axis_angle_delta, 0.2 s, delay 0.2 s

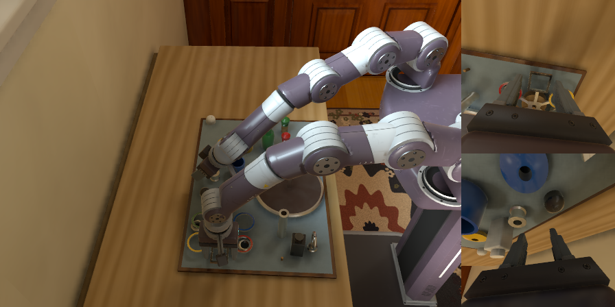R 665 -15 869, 48 -28 -83, 50 87 0, 47. L 589 262 865, 1 -1 -100, 100 -2 1, 63. Base. Camera 506 795 1873, 5 -66 -75, -100 -5 -3

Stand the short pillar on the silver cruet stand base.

right position: -1.9 -0.4 1.7; rotation: -0.01 0.02 -1.00 6.9
left position: 0.0 0.0 0.0
base: 0.0 0.0 0.0
